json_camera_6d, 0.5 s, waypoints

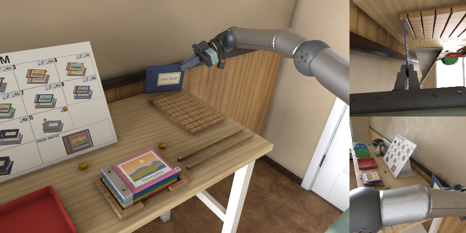R 32 -187 1069, -86 51 -9, 42 59 -69, 3. Camera 536, 6 -84 -53
{"arm": {"position": [0.032, -0.187, 1.069], "rotation": [0.299, 0.630, 0.716, 0.422, 0.586, -0.692], "gripper": 0.003}}

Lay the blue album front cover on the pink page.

{"arm": {"position": [0.018, -0.183, 0.990], "rotation": [0.455, 0.712, 0.535, 0.425, 0.354, -0.833], "gripper": 0.000}}
